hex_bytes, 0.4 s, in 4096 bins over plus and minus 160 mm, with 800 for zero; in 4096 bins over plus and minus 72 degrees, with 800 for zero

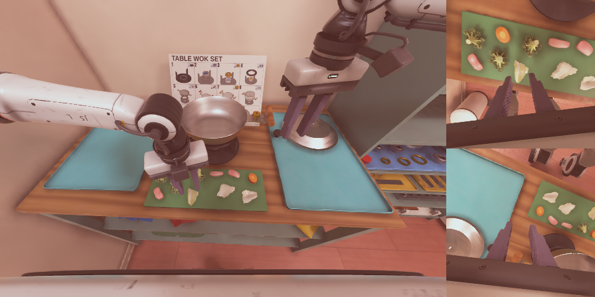R 181 265 279, 0 100 1, -98 0 -18, 35. L -102 414 196, 0 100 0, 95 0 30, 35. Base. Head 0 50. Camera 494, 0 77 64, 100 0 0

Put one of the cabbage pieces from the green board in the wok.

99E7A48C47FE7F5605B9F80080481E800800800BAA800800800800800
